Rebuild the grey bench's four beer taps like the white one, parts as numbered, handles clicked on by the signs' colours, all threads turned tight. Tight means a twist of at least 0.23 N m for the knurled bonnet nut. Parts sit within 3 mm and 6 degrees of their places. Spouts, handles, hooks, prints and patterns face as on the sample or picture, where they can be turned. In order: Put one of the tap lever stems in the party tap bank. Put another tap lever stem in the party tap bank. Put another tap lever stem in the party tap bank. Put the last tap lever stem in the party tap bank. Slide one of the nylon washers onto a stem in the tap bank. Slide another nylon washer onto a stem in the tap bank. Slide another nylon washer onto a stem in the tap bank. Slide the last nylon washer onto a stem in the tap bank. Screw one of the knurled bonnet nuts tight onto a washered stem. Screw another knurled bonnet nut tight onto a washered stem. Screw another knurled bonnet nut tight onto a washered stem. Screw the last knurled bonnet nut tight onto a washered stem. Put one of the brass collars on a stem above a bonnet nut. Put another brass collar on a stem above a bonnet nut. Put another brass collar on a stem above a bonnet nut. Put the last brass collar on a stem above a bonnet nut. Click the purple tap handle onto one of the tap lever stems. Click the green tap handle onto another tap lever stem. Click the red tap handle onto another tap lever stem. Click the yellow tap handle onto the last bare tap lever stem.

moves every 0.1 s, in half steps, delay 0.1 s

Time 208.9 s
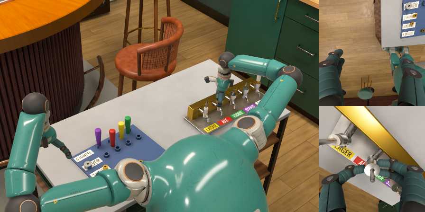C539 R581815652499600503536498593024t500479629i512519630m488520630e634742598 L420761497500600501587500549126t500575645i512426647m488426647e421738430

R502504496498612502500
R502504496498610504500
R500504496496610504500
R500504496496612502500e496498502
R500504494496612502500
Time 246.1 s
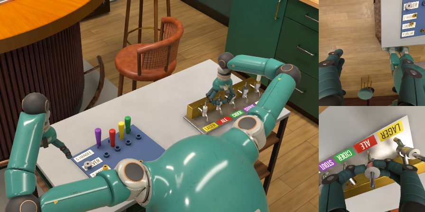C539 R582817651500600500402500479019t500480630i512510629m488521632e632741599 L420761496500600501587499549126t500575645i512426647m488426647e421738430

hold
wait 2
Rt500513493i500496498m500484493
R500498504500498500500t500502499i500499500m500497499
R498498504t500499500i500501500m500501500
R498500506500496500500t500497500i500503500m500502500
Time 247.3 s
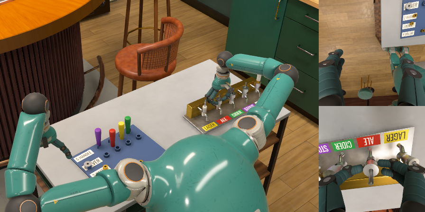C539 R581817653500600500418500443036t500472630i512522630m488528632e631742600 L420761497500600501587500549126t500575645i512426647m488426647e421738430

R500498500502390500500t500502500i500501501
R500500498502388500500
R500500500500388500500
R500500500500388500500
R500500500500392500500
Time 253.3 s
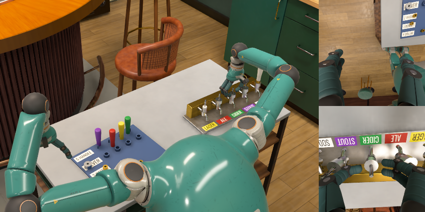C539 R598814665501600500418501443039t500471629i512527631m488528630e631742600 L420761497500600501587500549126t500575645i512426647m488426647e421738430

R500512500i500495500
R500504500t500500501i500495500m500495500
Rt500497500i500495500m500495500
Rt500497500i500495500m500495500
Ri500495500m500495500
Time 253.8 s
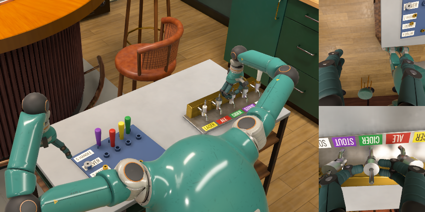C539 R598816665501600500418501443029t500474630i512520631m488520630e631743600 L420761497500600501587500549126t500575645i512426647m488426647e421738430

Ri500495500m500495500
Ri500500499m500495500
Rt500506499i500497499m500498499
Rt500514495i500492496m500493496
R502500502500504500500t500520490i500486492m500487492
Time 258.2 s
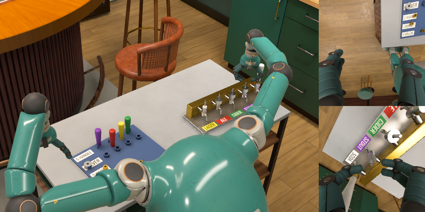C539 R615803677501600500401501517038t500472629i512527631m488527630e625743603 L420761497500600501587500549126t500575645i512426647m488426647e421738430

hold
R500500500
R500502502
R500512502
R500524502
R500536500
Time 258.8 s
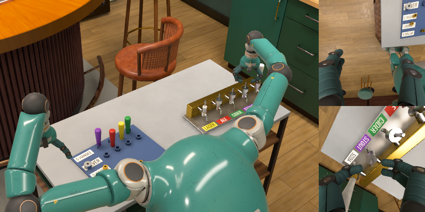C539 R615806678501600500401501517038t500472629i512527631m488527630e625744604 L420761497500600501587499549126t500575645i512426647m488426647e421738430

R500542500
R500542500
R498536502t500505500i500496500m500496500
R500524500t500506500i500495500m500495500
R500514500i500495500
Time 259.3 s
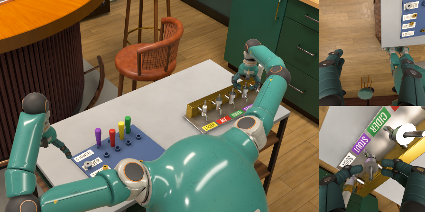C539 R615815678501600500401501517035t500474630i512526631m488525630e625747605 L420761497500600501587500549126t500575645i512426647m488426647e421738430

Rt500498500i500495500m500495500
Rt500497500i500495500m500495500
Ri500495500m500495500
Ri500495500m500495500
Ri500495500m500495500
Ri500500499m500495500
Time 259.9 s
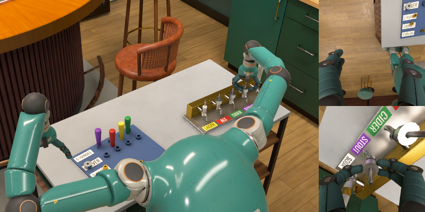C539 R615816678501600500401501517027t500473630i512518631m488517630e625748605 L420761497500600501587499550126t500575645i512426647m488426647e421738430

Rt500506498i500497498m500498499
Rt500514494i500491495m500493495
Rt500520491i500486493m500488493
Rt500515493i500489494m500490494
Rt500515493i500487494m500488494
hold
R502500500500508500500
R502500500500520500500
R500500500500536500500t500516492i500485493m500486492e496492502
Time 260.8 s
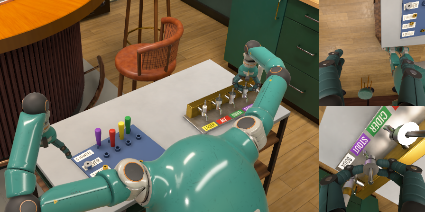C539 R615816678500600500402500519024t500476629i512517631m488517631e625748605 L420761497500600501587499549126t500575645i512426647m488426647e421738430

R500500500500548500500t500518490i500484492m500484491
R502500502500556498500t500520489i500483491m500482490
R502500504500558498500
R504500504500560500500i500486492
R504500504500560500500m500481489
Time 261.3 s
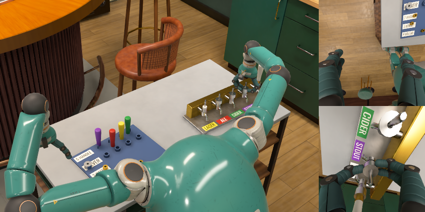C539 R614816677500600500421500562023t500476630i512514631m488518631e625747604 L420761496500600501587499549126t500575645i512426647m488426647e421738430

R506500506500548498500
hold
Rt500520488i500490494
R508500505502504500500
hold
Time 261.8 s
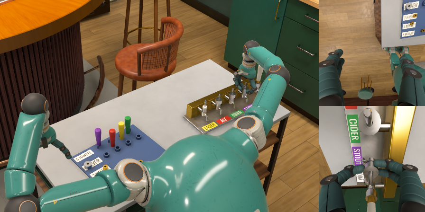C539 R614816677501600500439501580021t500477630i512511630m488518631e625746604 L419761496500600501587499550126t500575645i512426647m488426647e421738430

hold
Rt500511495i500495497m500489495
Rt500499500i500499500m500499500
Rt500498500i500502500m500501500
R510500505t500497500i500503500m500503500
Rt500497500i500504500m500504500
Rt500494499i500511499m500507499
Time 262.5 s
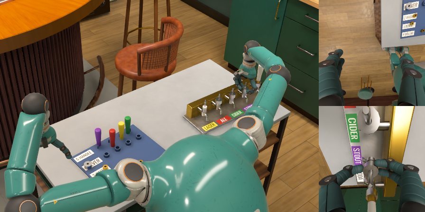C539 R614816678501600501440500580027t500474630i512515631m488520631e625746604 L420761497500600501587499549126t500575645i512426647m488426647e421738430

Rt500496499i500512499m500505499
Rt500500499i500511499
Rt500503500i500504500m500501500
Rt500504500i500500501
hold
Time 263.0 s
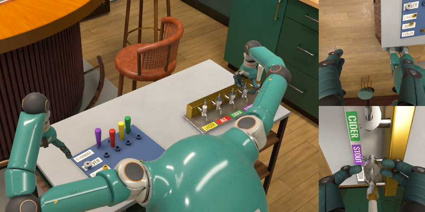C539 R615816678501600500441500580037t500472629i512527630m488525630e625747604 L420761497500600501587500549126t500575645i512426647m488426647e421738430

Ri500498500
hold
hold
R500482500
R500458500t500497500i500502500m500502500
R498432500
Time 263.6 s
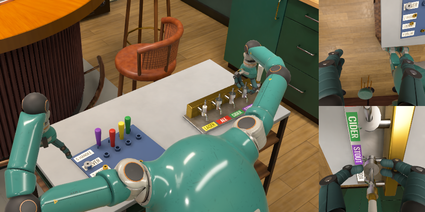C539 R615815678501600500440500580034t500474629i512525631m488525631e625746604 L420761497500600501587500549126t500575645i512426647m488426647e421738430

R494418494t500498500
R473424482498496500500
R450442465498492500500i500501500
R425466451500484500500
R408486440500476500500
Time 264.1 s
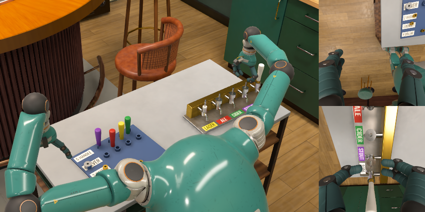C539 R609797674500600500438500579039t500471629i512527631m488527631e627739602 L420761497500600501587500549126t500575645i512426647m488426647e421738430

R402500434500468500500e509482489
R400506432500460500500
R400508432498450500500
R400508434498444500500
R400508434498442500500
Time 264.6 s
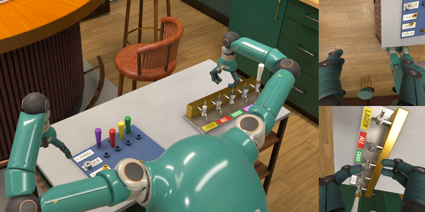C539 R582796657501600501416501554039t500471629i512528631m488527631e629735599 L420761497500600501587500549126t500575645i512426647m488426647e421738430

R400508432498442500500
R402510432498442502500
R402508434500442502500e455496521
R402508434500442500500e441492524
R400508434498442500500e435494524
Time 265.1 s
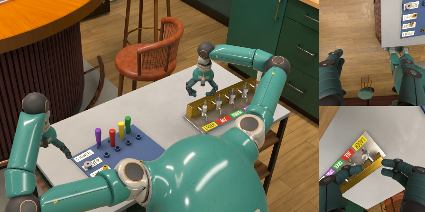C539 R555798639501600501400501501039t500471629i512528631m488527631e620735604 L420761497500600500587500549126t500575645i512426647m488426647e421738430

R400508434498442500500
R400508434500442500500
R400508434500442502500
R402508434500442502500
R402508434500442500500
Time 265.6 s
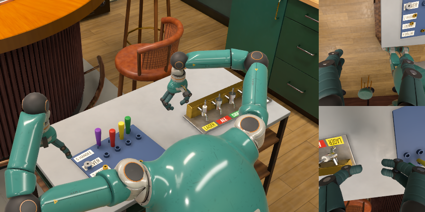C539 R524801619501600501418501443039t500471629i512528631m488527631e595735611 L420761497500600501587500549126t500575645i512426647m488426647e421738430

R400508434500442500500e400502502
R400508434500442500500
R402508434500442500500
R402508434498442500500
R400508434498442502500
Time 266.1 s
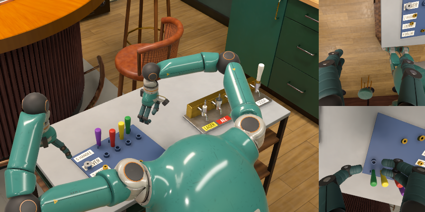C539 R499803603501600501455502410039t500471629i512528631m488527631e572736611 L420761497500600501587500549126t500575645i512426647m488426647e421738430

R402508434500442502500
R402508434502440500500
R402508434500442500500
R400508432500444502500
R402512434500450502500
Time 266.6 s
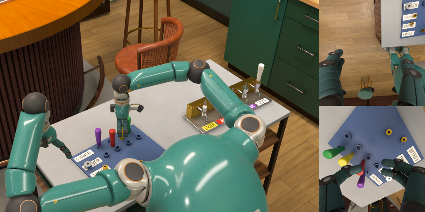C539 R469805583501600501515501401039t500471629i512528631m488527631e538742597 L420761497500600500587500549126t500575645i512426647m488426647e421738430

R404520436500456502500
R408534438500466502500
R414548443500474502500
R437560460502482502500
R460566476502490502500
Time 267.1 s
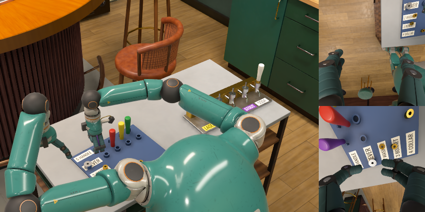C539 R444814567501600501548500412039t500471629i512528631m488527631e516752573 L420761496500600501587500549126t500575645i512426647m488426647e421738430

R479556489
R494538496
R498518500500500500500
hold
hold
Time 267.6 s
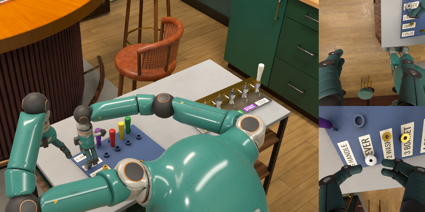C539 R440824565500600502550501414039t500471629i512528631m488527631e514758569 L420761497500600501587500549126t500575645i512426647m488426647e421738430

hold
R500510502500500502500
R500520504
R500530504
R498534502
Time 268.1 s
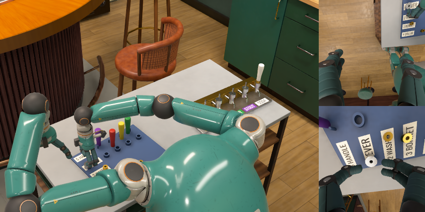C539 R440827565500600502551502414039t500471629i512528631m488527631e514760569 L420761497500600501587500549126t500575645i512426647m488426647e421738430

R498534500
R500528500t500505500i500496500m500496500
R500520500i500495500m500495500
R500512500t500505500i500495500m500495500
Ri500495500m500495500
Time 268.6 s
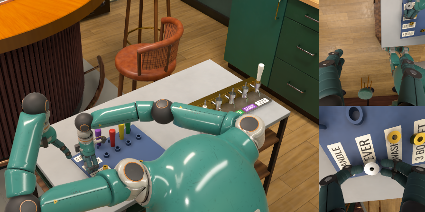C539 R440835565500600502551502414033t500475629i512525631m488525631e513764567 L420761497500600501587500549126t500575645i512426647m488426647e421738430

Ri500495500m500495500
Rt500502500i500495500m500495500
Rt500498500i500495500m500498500
Rt500499500i500499500
Rt500503498i500498498m500497498
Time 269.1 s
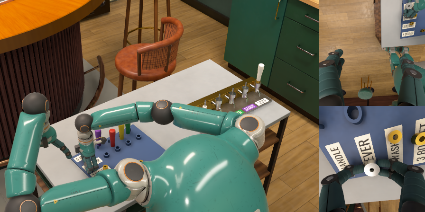C539 R440835565500600502551502414026t500476630i512518631m488519631e513764567 L420761497500600501587500549126t500575645i512426647m488426647e421738430

Rt500508496i500496497m500494497
Rt500509496i500495497m500494497
R500498500t500509497i500493498m500493498
R500488500m500492497
R500474500i500492497
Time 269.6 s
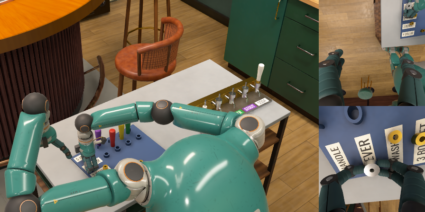C539 R440835565500600502551502414024t500478628i512519630m488519631e513764567 L420761497500600501587500549126t500575645i512426647m488426647e421738430

R506456504500498500500m500491496
R515442509498492500500t500508497i500492496
R536432524498480500500
R559428538500466500500
R577438549500448498500
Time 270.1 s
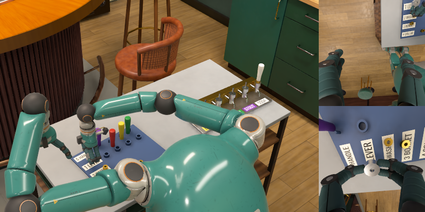C539 R445820569499600501560501420023t500478629i512518631m488519631e521752581 L420761496500600501587499549126t500575645i512426647m488426647e421738430

R588454557500430498500
R594470560498418498500
R598478562498412498500
R598484562500408498500
R598484564500406498500
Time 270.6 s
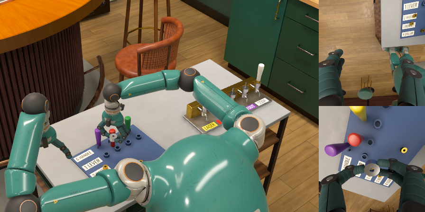C539 R470810585500600501598500478023t500478629i512518631m488519631e546747603 L420761497500600501587499549126t500575645i512426647m488426647e421738430

R598484564500408496500e597486546
R598484562500408496500
R598482562500406498500
R598482562500406498500
R598484562502408498500
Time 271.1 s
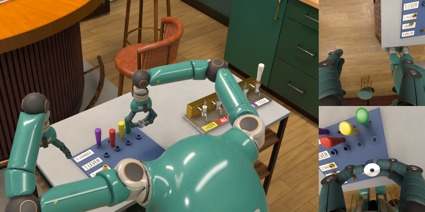C539 R498806602501600501579499562023t500478629i512518631m488519631e574745613 L420761497500600501587499549126t500575645i512426647m488426647e421738430

R598484562502408498500
R596484564500408498500
R596484564500408498500e598492494
R598484562502406498500e597486486
R598484562502406498500
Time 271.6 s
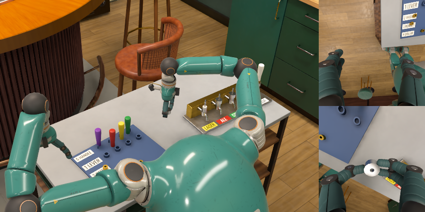C539 R522802617501600502513498599023t500478629i512518631m488519631e596744613 L420761497500600501587499549126t500575645i512426647m488426647e421738430

R598482564502408500500
R598484564500414500500
R596484562502428498500
R592486560502444498500
R582494553500462500500
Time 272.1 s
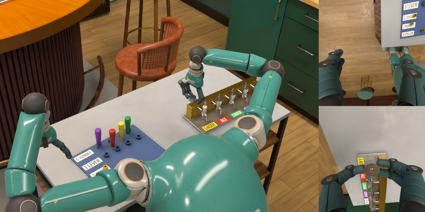C539 R550797634499600503438497578023t500478629i512518631m488519631e620742606 L420761497500600501587499549126t500575645i512426647m488426647e421738430

R567502544500478500500i500491495m500491495
R544514527502488500500
R521520515
R506514506500500498500
hold
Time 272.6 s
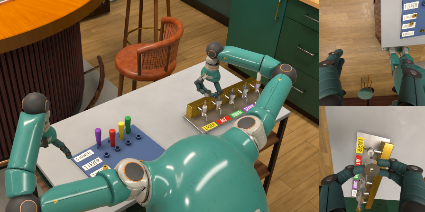C539 R565799644498600503423497564023t500478629i512518631m488519631e629743601 L420761497500600501587499550126t500575645i512426647m488426647e421738430

hold
hold
R494504492502500500500
R489508485e500494498
R491510487
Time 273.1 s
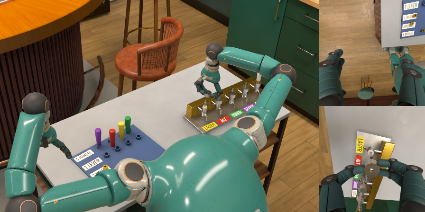C539 R565800643499600503423497564023t500478629i512518631m488519631e629743602 L420761497500600501587500549126t500575645i512426647m488426647e421738430

R494510492
R496514496
R498514498
R500514500
R500516500
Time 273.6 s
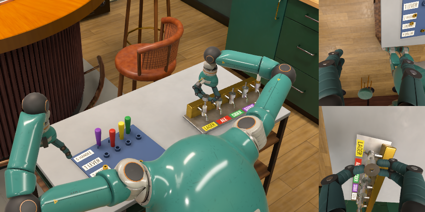C539 R563803641499600504423497564023t500478629i512518631m488519631e628743602 L420761497500600501587500549126t500575645i512426647m488426647e421738430

R500520500
R500526500
R500530500
R500532500502500500500
R500530500
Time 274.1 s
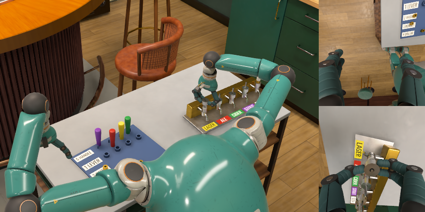C539 R563809641499600504423497564023t500478629i512518631m488519631e628745602 L420761497500600501587500549126t500575645i512426647m488426647e421738430

R500526500
R500520500
R500512500
hold
hold
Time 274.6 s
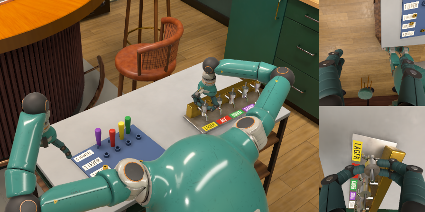C539 R563815641499600505423496564023t500478629i512518630m488519631e628747603 L420761496500600501587499549126t500575645i512426647m488426647e421738430

R500504498498514502500
R500504498498536502500t500507498i500492496m500491496
R500504498498568502500
R500504498498594504500e500496500
R500504498498608504500i500493496
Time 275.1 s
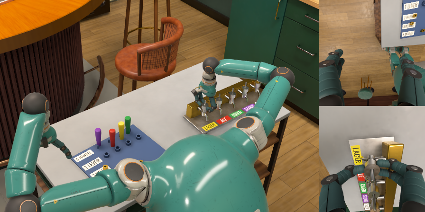C539 R563815641499600505461495592023t500478629i512518630m488519631e628747603 L420761497500600501587500549126t500575645i512426647m488426647e421738430

R500504498496610504500m500492496
R500504498496610506500
R500504496498610506500t500506498
R500502496498612504500e500494500
R500502496496612504500
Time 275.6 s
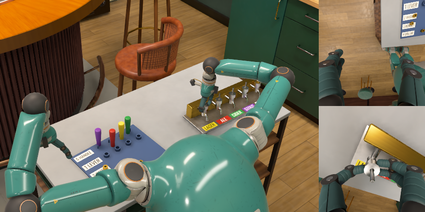C539 R563816642499600505550496587024t500478629i512518630m488519630e628747603 L420761497500600501587500549126t500575645i512426647m488426647e421738430

R500502496496612506500
R500504496498610506500
R500504496498610504500
R498502496496610504500e498494502
R498502496496610506500
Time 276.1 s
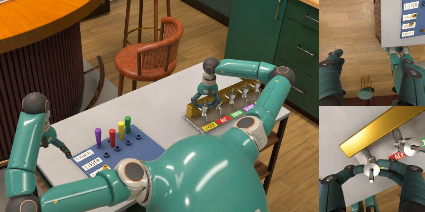C539 R564816642500600505600500501024t500478629i512518630m488519630e628746603 L420761497500600501587500549126t500575645i512426647m488426647e421738430

R498502496498610506500
R498502496498612506500
R496502496498612506500
R496502498498610506500t500508497m500493498
R496502498498610506500e498494502
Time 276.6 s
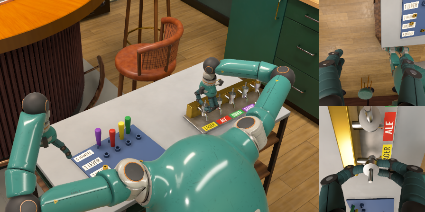C539 R564816641499600505552505415024t500477630i512518630m488518630e628746602 L420761497500600501587500549126t500575645i512426647m488426647e421738430

R496502498498610506500
R496502498498610506500
R498502500496610504500
R498502500496612504500
R498502500498612504500e498496502
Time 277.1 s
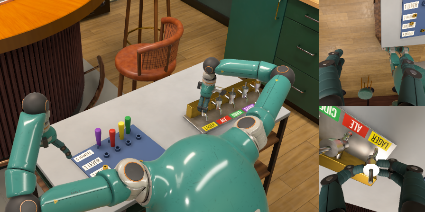C539 R564816641499600504454503411024t500477630i512518629m488518630e628745602 L420761496500600501587500549126t500575645i512426647m488426647e421738430

R498502500500610504500
R498502500498610504500
R500502500498606506500
R500502500498592504500
R500502500498570502500e498496502
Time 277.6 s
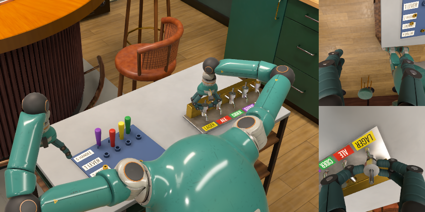C539 R563816641499600505400499500024t500477629i512518630m488518630e628745602 L420761497500600501587500549126t500575645i512426647m488426647e421738430

R500502500500540502500
hold
Ri500494498
hold
Rt500506498i500495498m500495498
Rt500502499i500498499m500498499
R500502498498498500500t500499500i500501500m500501500
R500502498498496500500t500498500i500502500m500502500
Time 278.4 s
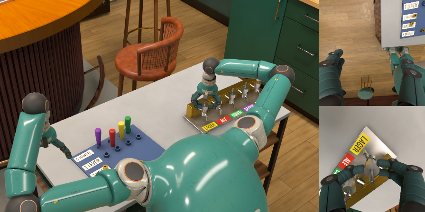C539 R563816641499600505402498517024t500477629i512518630m488518631e628744602 L420761497500600501587500549126t500575645i512426647m488426647e421737430

R500502500500494498500t500496500i500504500m500504500
R500500502498482496500t500496501i500504500m500504500
R498498504494466496500t500497500
R498498504496434496500t500499500i500503500m500503500
R500500500498406498500t500501500
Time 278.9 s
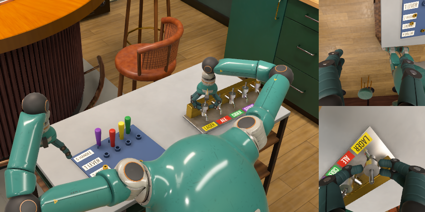C539 R563816641500600501400500497033t500473630i512522630m488523631e626745604 L420761496500600501587500549126t500575645i512426647m488426647e421737430

R500500500500394498500i500502501
R500500500500392498500e498496502
R500500500500390500500
R500500500500390500500i500501500
R500500500500390500500
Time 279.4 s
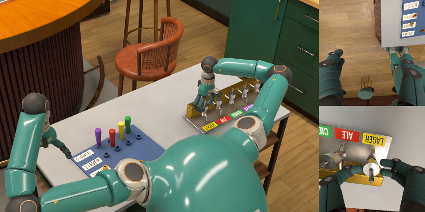C539 R563816641501600501449501414034t500474630i512524631m488525631e626746604 L420761497500600501587500549126t500575645i512426647m488426647e421738430

R500500500500392498500
R500500500500392498500
R500500500500390500500e500496500
R500500500500390500500
R500500500500392500500
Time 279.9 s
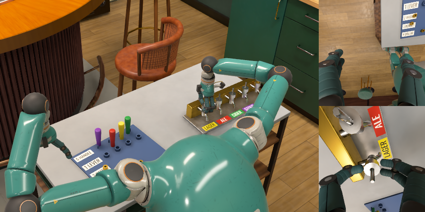C539 R563816641501600501539500408034t500474630i512525631m488525631e626746604 L420761497500600501587499549126t500575645i512426647m488426647e421738430

R500502500500392498500
R500500500500392498500
R500500500500390500500
R500500500500390500500e504498498
R500500500500390500500
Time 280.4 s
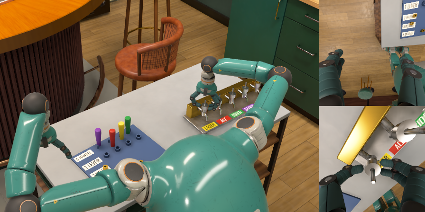C539 R563816641501600501600499496034t500474630i512525631m488525631e626747604 L420761497500600501587500549126t500575645i512426647m488426647e421738430

R500500500500392500500
R500502500500392498500
R500500500500390498500e500498500
R500498500500390500500
R500498500500392500500
